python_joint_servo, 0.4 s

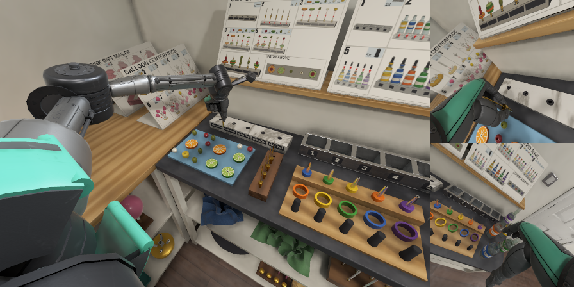R joints 72 56 -41 132 61 -103 58, 441 -176 282, 0 0 -100, 100 0 0, 96, tips 15 -12 123, 21 106 124, 4 106 125, -13 107 122, -28 104 102. L joints 102 64 -107 84 55 -68 90, 594 467 108, 6 -4 -100, -53 -85 0, 1, tips 15 -35 124, 16 -58 125, 7 -44 67, -10 -41 59, -21 -41 54. Torso joints 235. Base. Head 41 35. Camera 125 58 515, 53 53 -66, 65 -76 -9
right.servo_j([1.249, 0.978, -0.720, 2.305, 1.068, -1.797, 1.018])
right.gripper.move(0.096)
right.move_thumb(0.015, -0.012, 0.123)
right.move_index(0.021, 0.106, 0.124)
right.move_middle(0.004, 0.106, 0.125)
right.move_ring(-0.013, 0.107, 0.122)
right.move_little(-0.028, 0.104, 0.102)
left.servo_j([1.772, 1.117, -1.864, 1.459, 0.967, -1.193, 1.569])
left.gripper.move(0.001)
left.move_thumb(0.015, -0.035, 0.124)
left.move_index(0.016, -0.058, 0.125)
left.move_middle(0.007, -0.044, 0.067)
left.move_ring(-0.010, -0.041, 0.059)
left.move_little(-0.021, -0.041, 0.054)
torso.move(0.235)
base.move(0.000, 0.000, 0.000)
head.move(0.713, 0.617)

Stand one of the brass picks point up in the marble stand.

right.servo_j([1.245, 0.981, -0.721, 2.306, 1.067, -1.794, 1.018])
left.servo_j([1.727, 0.991, -1.872, 1.073, 1.092, -1.023, 1.347])
left.gripper.move(0.000)
left.move_thumb(0.015, -0.041, 0.122)
left.move_index(0.017, -0.052, 0.123)
left.move_middle(0.006, -0.044, 0.067)
left.move_ring(-0.010, -0.042, 0.058)
torso.move(0.236)
